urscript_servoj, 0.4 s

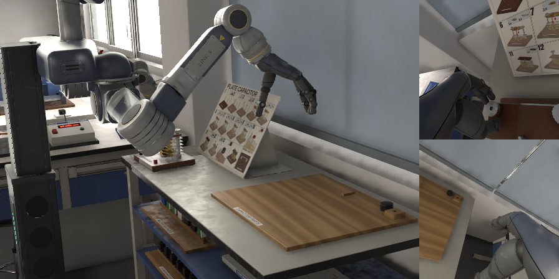R joints 90 91 -48 92 82 -97 14, 400 -490 360, 0 0 -100, 97 -26 0, 96, tips 15 -12 123, 21 106 124, 4 106 125, -13 107 122, -28 104 102. L joints 88 103 -108 96 69 -46 57, 451 513 137, -1 0 -100, -82 -58 1, 32, tips 15 -23 124, 24 -70 126, 7 -70 125, -10 -40 66, -21 -39 60. Torso joints 615. Base. Camera -310 -1741 651, 37 90 -24, 92 -40 -5
servoj([1.5737, 1.5848, -0.8325, 1.6142, 1.4293, -1.6853, 0.2416]) # right
rq_move(0) # right
set_thumb([0.015, -0.012, 0.123]) # right
set_index([0.021, 0.106, 0.124]) # right
set_middle([0.004, 0.106, 0.125]) # right
set_ring([-0.013, 0.107, 0.122]) # right
set_little([-0.028, 0.104, 0.102]) # right
servoj([1.5364, 1.7941, -1.8909, 1.6823, 1.2114, -0.7996, 0.9943]) # left
rq_move(171) # left
set_thumb([0.015, -0.023, 0.124]) # left
set_index([0.024, -0.070, 0.126]) # left
set_middle([0.007, -0.070, 0.125]) # left
set_ring([-0.010, -0.040, 0.066]) # left
set_little([-0.021, -0.039, 0.060]) # left
set_torso([0.615])
set_base([0.000, 0.000, 0.0000])

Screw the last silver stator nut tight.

servoj([1.2867, 1.7838, -1.8963, 1.6072, 1.1185, -1.3316, 1.7931]) # left
set_thumb([0.014, -0.024, 0.124]) # left
set_index([0.024, -0.069, 0.126]) # left
set_middle([0.006, -0.070, 0.125]) # left
set_ring([-0.010, -0.040, 0.065]) # left
set_base([0.000, 0.000, -0.0001])
